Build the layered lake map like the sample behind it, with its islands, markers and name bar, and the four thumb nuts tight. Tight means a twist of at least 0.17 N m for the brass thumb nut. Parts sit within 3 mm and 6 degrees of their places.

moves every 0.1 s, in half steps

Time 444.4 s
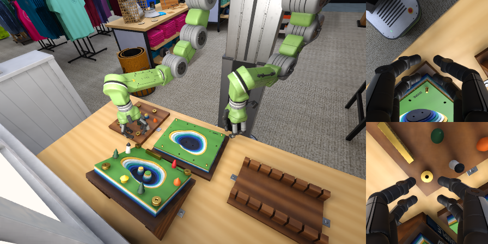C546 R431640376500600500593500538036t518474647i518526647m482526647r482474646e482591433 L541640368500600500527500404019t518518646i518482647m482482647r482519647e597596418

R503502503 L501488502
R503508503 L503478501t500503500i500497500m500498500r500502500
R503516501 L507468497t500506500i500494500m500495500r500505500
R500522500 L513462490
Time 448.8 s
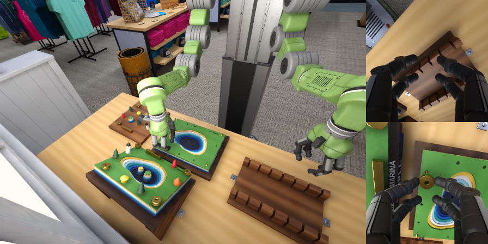C546 R469634352500600500533500594022t518481647i518520647m482517646r482482646e497587423 L588622316500600500527500404031t518524646i518476647m482477647r482524647e597580390

R490512507498500501500r500499500
R493508503m500501500
R497506503
R499508503
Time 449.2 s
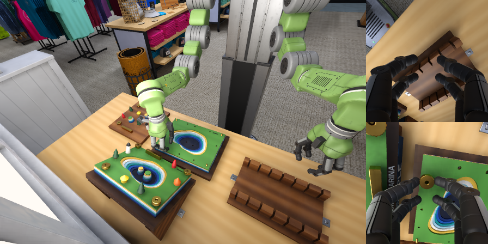C546 R468636353500600500533500594022t518481647i518520647m482518646r482482646e497588423 L588622316500600500527500404031t518524646i518476647m482477647r482524647e597580390

R502510504i500498499
R501510502t500501500
R501506502
R499502503
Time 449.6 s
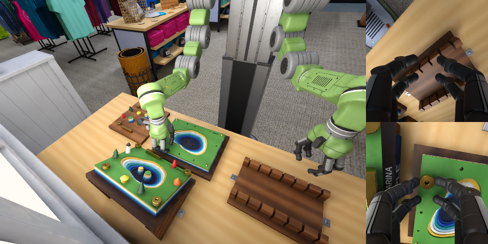C546 R468638353500600500533500594022t518481647i518520647m482518646r482482646e497589424 L588622316500600500527500404031t518524646i518476647m482477647r482524647e597580390

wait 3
Ri500499500
Rt500501500i500500501
Rt500499500i500501500m500501500r500499500
Rt500498500i500502500m500502500r500498500
Rt500497500i500502499m500503500r500497500
Rt500496500i500503500m500504500r500496500
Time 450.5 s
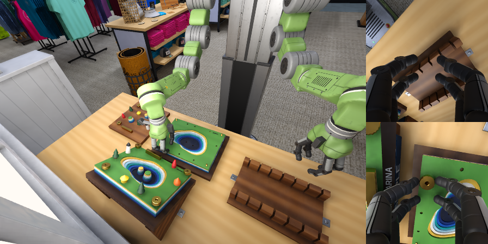C546 R468638353500600500533500594027t518479647i518522647m482520646r482479646e497589424 L588622316500600500527500404031t518524646i518476647m482477647r482524647e597580390

Rt500494500i500505500m500506500r500494500
Ri500504500
hold
Rm500502500
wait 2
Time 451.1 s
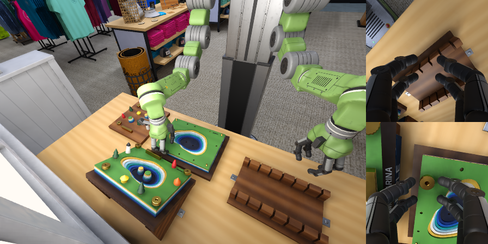C546 R468638353500600500533500594036t518474647i518526647m482526646r482474646e497589424 L588622316500600500527500404031t518524646i518476647m482477647r482524647e597580390

R501496502
R501492502
R499486503
R500478504
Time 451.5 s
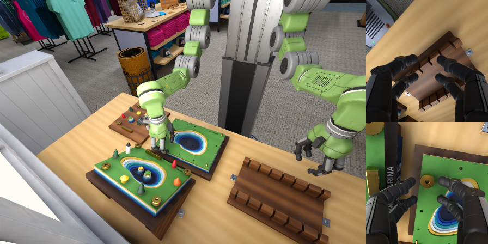C546 R468636353500600500533501594036t518474647i518526647m482526646r482474646e497588423 L588622316500600500527500404031t518524646i518476647m482477647r482524647e597580390

R498476514
R493482534
R482490567500502500500
R470496610502504499500
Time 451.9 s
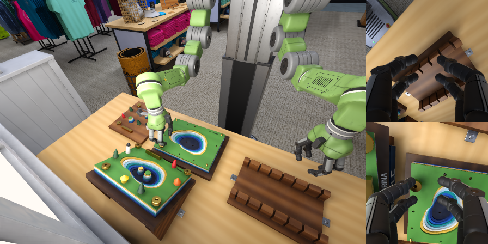C546 R465633362499600499534501594036t518474647i518526647m482526646r482474646e497590429 L588623316500600501527501404031t518524646i518476647m482477647r482524647e597580390

R460498641502504499500
R456500657502506499500
R456500662502506499500
R456502662502504499500 L501498502
